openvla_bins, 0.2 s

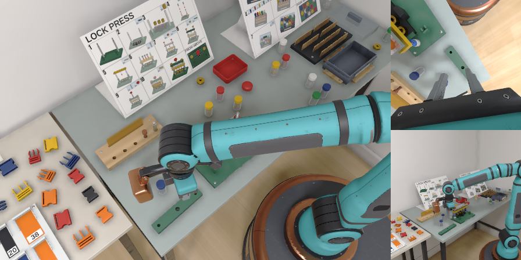R -34 153 894, 0 53 85, 32 80 -50, 45. Camera 949, 0 -54 -84

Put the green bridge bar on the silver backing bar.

122 150 144 128 108 95 104
